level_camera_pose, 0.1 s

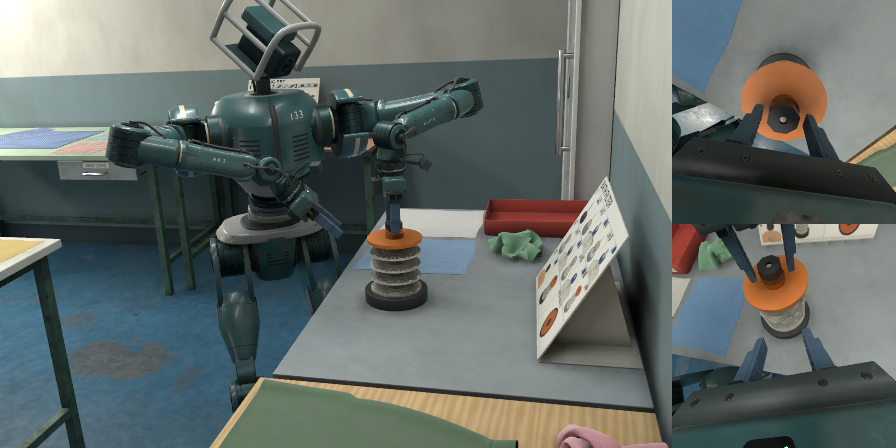R -33 521 1571, 70 71 4, 6 0 -100, 50. L 100 522 1581, 0 100 0, 9 0 -100, 56. Base. Camera 712, -2 31 95, 100 6 0
R492630643570571504506500400050 L525631645500600500509500400056 B500500500

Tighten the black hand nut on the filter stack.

L525631645499600500509500400056
